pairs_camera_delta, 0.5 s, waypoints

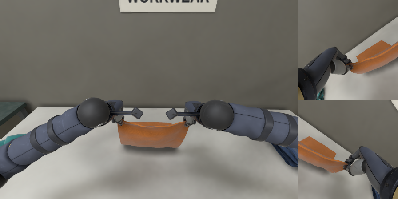R 148 89 551, 0 67 74, 3 -74 67, 0, tips 18 38 124, 22 51 126, 7 47 124, -13 47 122, -28 49 109. L -114 84 555, 1 67 74, -2 74 -67, 0, tips 17 -40 125, 22 -52 126, 3 -45 124, -12 -47 121, -28 -49 110. Base. Head 0 33. Camera 1438, 0 -84 -55

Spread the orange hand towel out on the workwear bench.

R: position x=-1 y=+72 z=-21 rotation rx=-10.3 ry=-0.2 rz=+0.0 thumb thumb_x=+2 thumb_y=+38 thumb_z=-21 index index_x=-4 index_y=-23 index_z=-12 middle middle_x=-3 middle_y=-8 middle_z=-6 ring ring_x=+0 ring_y=+0 ring_z=+0 little little_x=+0 little_y=+1 little_z=+0 | L: position x=-2 y=+73 z=-20 rotation rx=-10.2 ry=+0.1 rz=+0.5 thumb thumb_x=+4 thumb_y=-41 thumb_z=-23 index index_x=-4 index_y=+26 index_z=-13 middle middle_x=+2 middle_y=+6 middle_z=-4 ring ring_x=+0 ring_y=+0 ring_z=+0 little little_x=+0 little_y=+0 little_z=+0 | base forward=+0 left=+0 turn_left=+0.0
